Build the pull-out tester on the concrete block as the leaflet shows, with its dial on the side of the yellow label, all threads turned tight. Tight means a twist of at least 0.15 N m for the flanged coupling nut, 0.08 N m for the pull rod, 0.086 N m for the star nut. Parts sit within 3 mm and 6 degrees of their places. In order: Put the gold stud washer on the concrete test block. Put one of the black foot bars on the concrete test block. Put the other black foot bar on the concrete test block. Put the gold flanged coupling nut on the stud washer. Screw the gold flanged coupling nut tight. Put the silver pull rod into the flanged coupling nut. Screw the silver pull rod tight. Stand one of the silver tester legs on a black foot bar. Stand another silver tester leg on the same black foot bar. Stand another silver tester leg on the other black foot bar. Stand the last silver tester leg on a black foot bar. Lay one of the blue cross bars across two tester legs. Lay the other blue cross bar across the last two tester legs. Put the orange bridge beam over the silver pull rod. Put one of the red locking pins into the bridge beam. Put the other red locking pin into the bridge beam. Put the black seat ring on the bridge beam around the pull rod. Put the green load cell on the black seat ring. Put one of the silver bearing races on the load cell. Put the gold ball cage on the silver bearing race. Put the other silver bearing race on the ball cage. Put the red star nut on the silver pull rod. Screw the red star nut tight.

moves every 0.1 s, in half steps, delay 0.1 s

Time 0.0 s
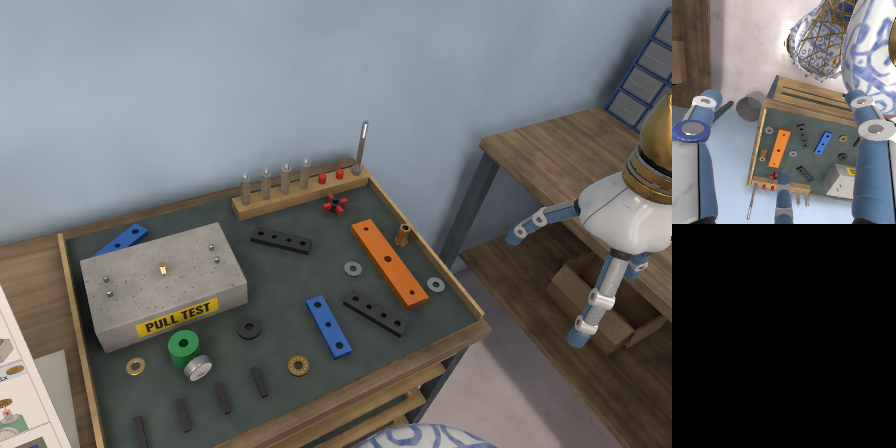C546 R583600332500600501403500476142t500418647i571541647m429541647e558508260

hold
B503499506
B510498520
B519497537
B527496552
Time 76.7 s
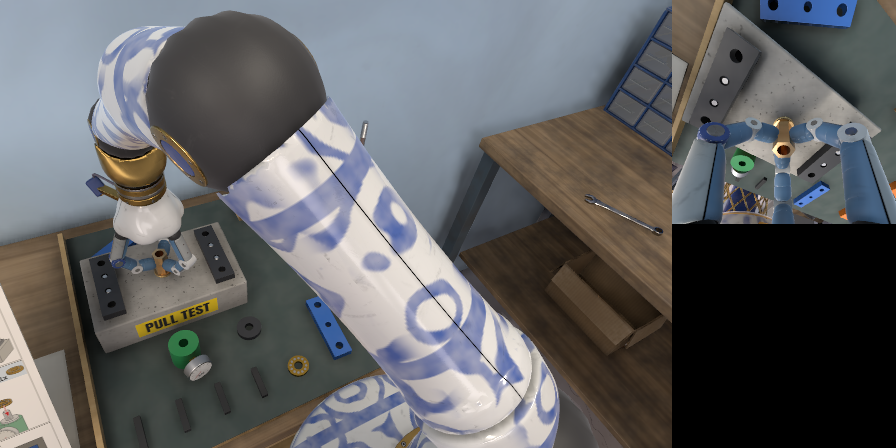C546 R450643357500600500586500551013t500485632i512508632m486506632e491536304

R501498503502536501500t500513490i485487486m521494485
R501498503500538500500
R501498503500538500500
R501498503501536498500
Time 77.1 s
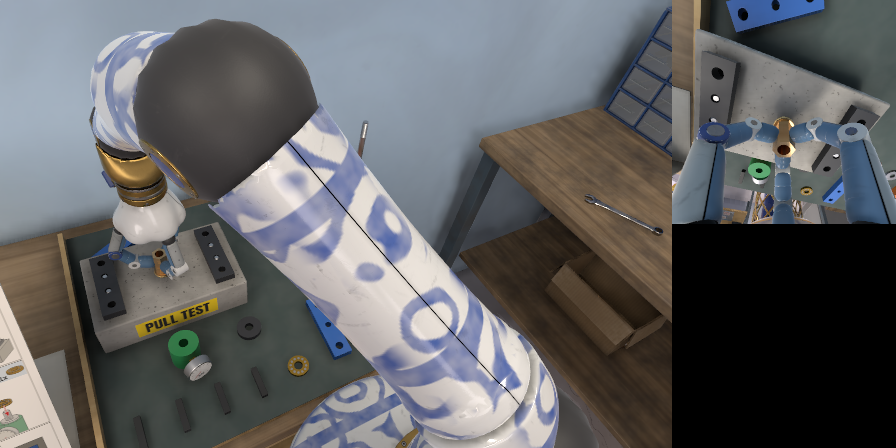C546 R450643357499600500597501525014t500485632i513508632m487506632e490537302

R501498503500536500500
R501500503500538500500
R501500503500538500500
R500500504500536500500
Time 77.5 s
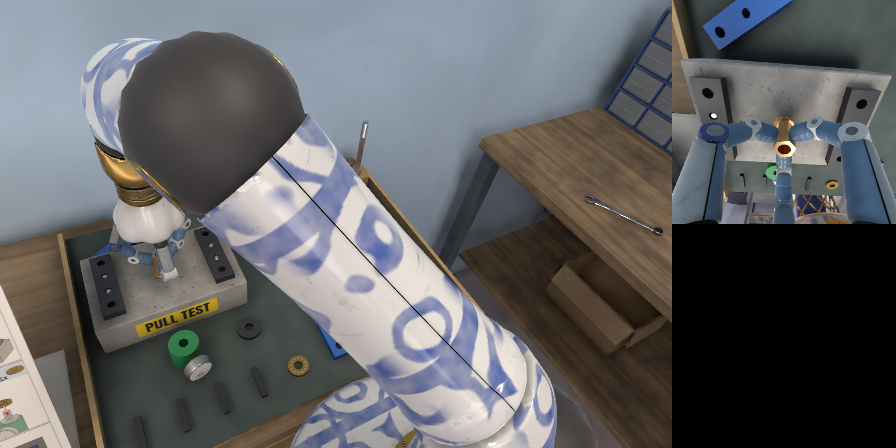C546 R450643357499600500600501498015t500485632i515507633m488508633e489537300

R502500505500528500500
R502500505500518500500
R499500502500496500500
Ri480488484m518490484
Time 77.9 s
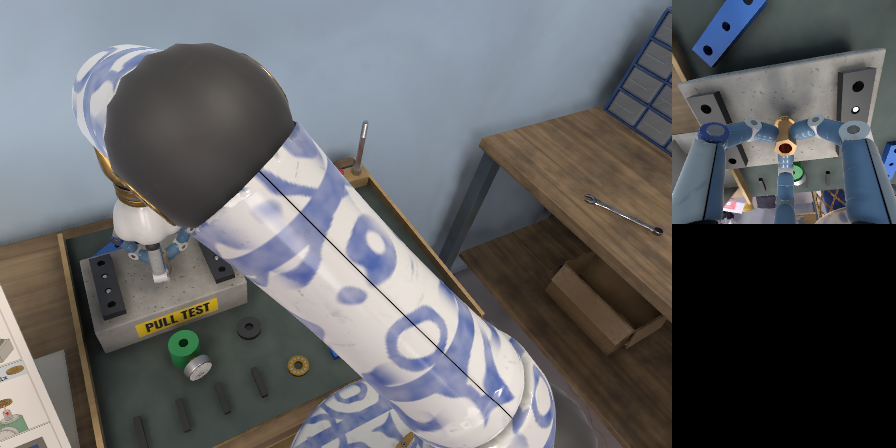C546 R449643357499600500598501482015t500485632i516507633m489509633e488538299

R501500503
hold
hold
R501500503500514500500
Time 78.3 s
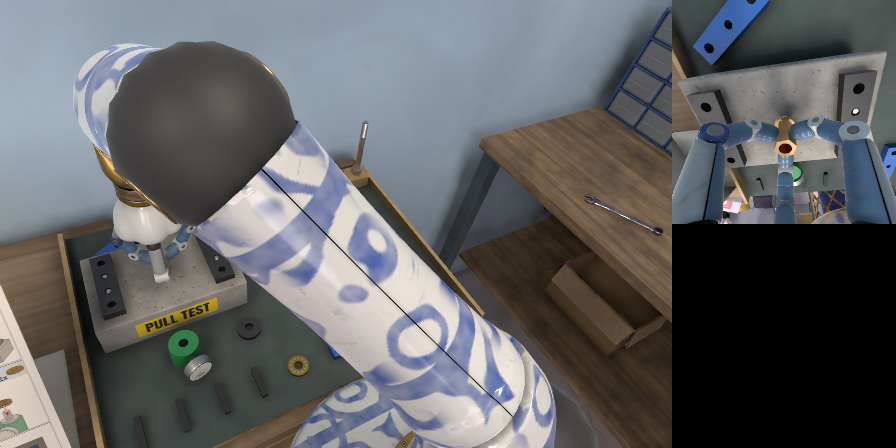C546 R449643357499600500599501485015t500485632i516507633m489509633e488538299

R501500503500528500500i480488484m518489484
R501500503500522500500
Rt500514489i479490485m516488485
hold
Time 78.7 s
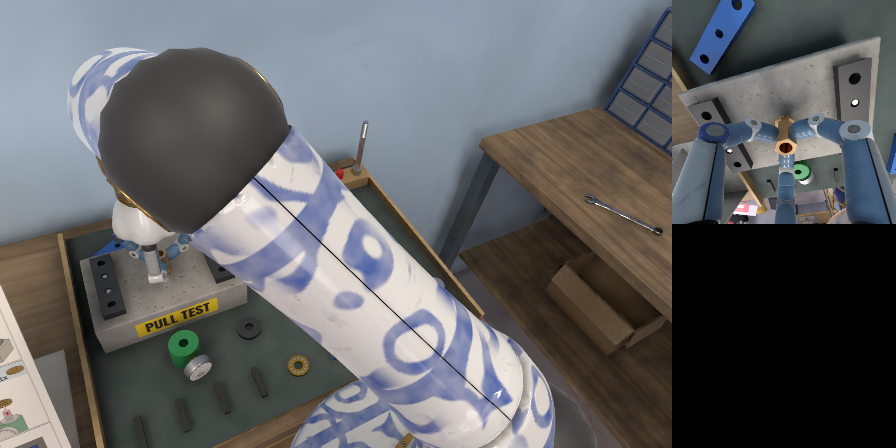C546 R449643357499600501596501472016t500485632i517506633m490510633e488538298

hold
Rt500507495i488495493m509493493
R501498503t500499500i499500500m501500500
Ri501500500m499500500
R501496503t500498500i502501500m499501500
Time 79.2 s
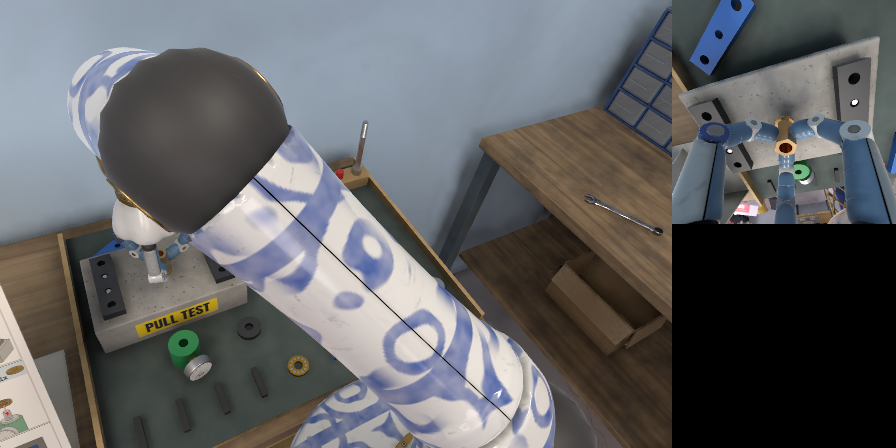C546 R449643357499600501596501472017t500484633i517507634m489510633e488538298

Rt500497500i502501500m499501499
R502496501t500497500i503502500m498501499
R503496499t500495500i503503500m494502499
R501490498i501503499m493501499
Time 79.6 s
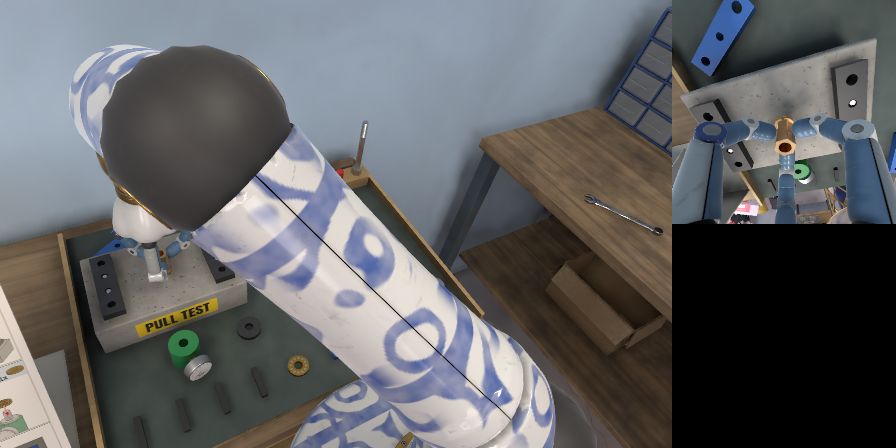C546 R449642357499600501596501472023t500481633i520508634m486512633e488538298

R500472500t500498500i499502499m495499500
R504454505m498499500
R523442524500496500500m500499500
R544438545498490499500
